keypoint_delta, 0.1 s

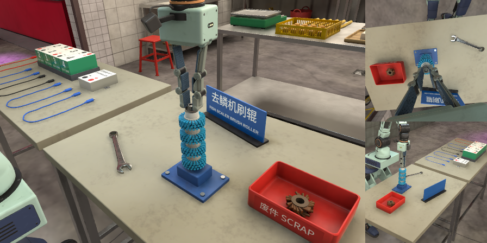R 4 247 535, 0 100 0, -82 0 57, 18. Base. Camera 468, -3 49 87, 100 6 0

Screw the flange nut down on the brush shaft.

R500500501506499483496500516 B500500500
